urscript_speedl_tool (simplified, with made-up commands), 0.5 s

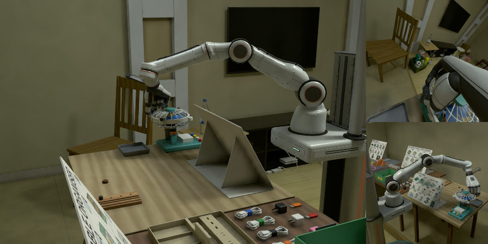R -168 462 1899, -17 98 14, 38 -7 92, 1, tips 25 50 155, 26 79 157, 10 64 88, -15 62 79, -31 59 72. Base. Camera 631, 0 26 97, 100 1 0

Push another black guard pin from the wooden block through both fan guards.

speedl(in_tool([0.000, 0.000, 0.000, 0.00, 0.00, 0.00]), a=5)
rq_move(227)
set_thumb([-0.002, -0.033, 0.004])
set_index([-0.004, 0.037, 0.004])
set_middle([0.000, -0.002, 0.017])
set_ring([0.001, -0.009, 0.010])
set_little([-0.002, 0.000, 0.007])
set_base([0.000, 0.000, 0.000])
